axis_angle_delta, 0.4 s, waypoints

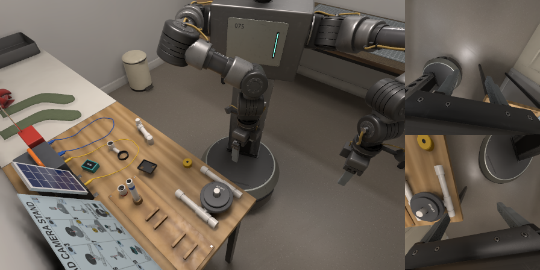R 438 44 908, 0 0 -100, -95 31 0, 108. L 479 373 944, 0 0 -100, 95 -31 0, 60. Base. Camera 1013 90 1587, -64 -23 -73, -31 95 -2

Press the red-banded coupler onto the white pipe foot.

right position: 0.5 -0.2 -0.1; gripper: 6.8
left position: 0.0 0.0 0.0; rotation: -0.35 0.94 -0.01 0.1
base: 0.0 0.0 0.0
